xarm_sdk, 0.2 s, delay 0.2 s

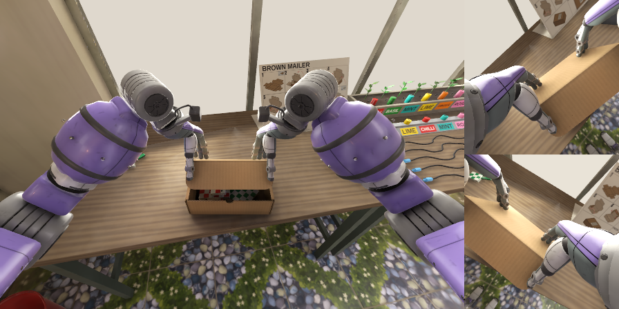R 490 -86 166, -32 10 -94, 93 19 -30, 94, tips 14 -8 124, 21 100 126, 4 101 126, -13 102 122. L 493 88 166, -32 -10 -94, -93 20 30, 94, tips 15 8 124, 21 -101 125, 4 -101 126, -13 -102 121. Base. Head -1 45. Camera 163 -1 530, 71 -1 -71, -1 -100 0
right.set_servo_cartesian([489.7, -85.9, 165.8, -162.2, -9.0, 98.9])
right.set_gripper_position(830)
right.move_thumb(14.3, -8.0, 124.2)
right.move_index(21.1, 100.3, 125.8)
right.move_middle(3.7, 101.2, 125.5)
right.move_ring(-12.8, 101.6, 121.7)
left.set_servo_cartesian([492.8, 87.8, 166.4, 162.5, -8.9, -99.2])
left.set_gripper_position(830)
left.move_thumb(14.7, 8.2, 124.2)
left.move_index(20.9, -100.6, 125.4)
left.move_middle(3.9, -100.6, 125.6)
left.move_ring(-12.8, -101.8, 121.4)
base.move(0.0, 0.0, 0.0)
head.move(-0.6, 44.9)

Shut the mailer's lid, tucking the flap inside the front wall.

right.set_servo_cartesian([489.4, -83.4, 165.0, -162.8, -8.7, 96.0])
right.set_gripper_position(819)
right.move_thumb(15.0, -7.4, 124.4)
right.move_index(21.2, 100.6, 125.5)
right.move_middle(3.8, 101.2, 125.6)
right.move_ring(-12.7, 101.8, 121.7)
left.set_servo_cartesian([491.6, 84.6, 165.2, 163.1, -8.7, -96.5])
left.set_gripper_position(822)
left.move_thumb(15.1, 7.4, 124.5)
left.move_index(20.8, -99.7, 125.9)
left.move_middle(3.9, -100.9, 125.6)
left.move_ring(-12.8, -101.5, 121.1)
